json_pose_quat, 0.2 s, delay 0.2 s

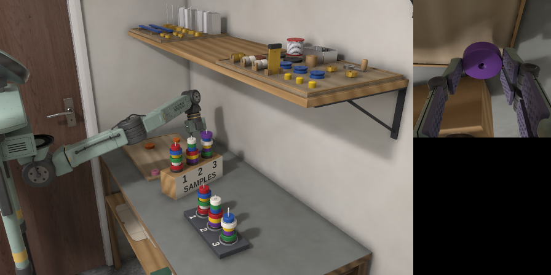R 903 58 67, 2 -29 -96, 100 5 1, 48. Base. Camera 206 -1404 822, 41 82 -39, 89 -45 -2
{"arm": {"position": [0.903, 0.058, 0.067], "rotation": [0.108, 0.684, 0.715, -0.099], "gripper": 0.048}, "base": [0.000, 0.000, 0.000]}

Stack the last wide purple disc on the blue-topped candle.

{"arm": {"position": [0.807, 0.028, 0.112], "rotation": [0.105, 0.678, 0.721, -0.097], "gripper": 0.039}}
